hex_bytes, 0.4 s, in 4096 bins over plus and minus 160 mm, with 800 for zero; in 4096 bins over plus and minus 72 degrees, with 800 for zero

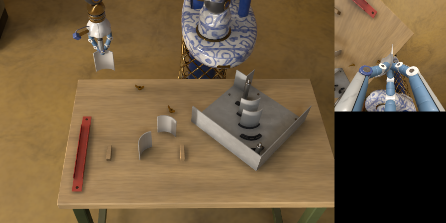R -239 1055 1120, 0 100 -1, -16 1 99, 0, tips 0 -9 146, 5 4 145, -6 4 146. Base. Camera 2141, 0 79 62, 100 -1 0

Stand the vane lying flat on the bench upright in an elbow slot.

78579A74C7FF80179DE69800800800800800800800800800800800800
